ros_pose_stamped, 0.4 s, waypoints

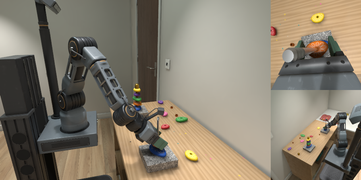R 438 -336 901, 74 -3 -67, -4 -100 0, 68. Base. Camera 214 -891 1294, 21 93 -29, 97 -23 -2
pose: {position: {x: 0.4377, y: -0.3356, z: 0.9012}, orientation: {x: 0.913, y: -0.019, z: 0.407, w: 0.010}}
gripper: {position: 0.0676}
base: {forward: 0.0000, left: 0.0000, turn_left: 0.000}

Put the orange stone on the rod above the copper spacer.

pose: {position: {x: 0.4374, y: -0.3355, z: 0.8970}, orientation: {x: 0.913, y: -0.020, z: 0.408, w: 0.009}}
gripper: {position: 0.0826}
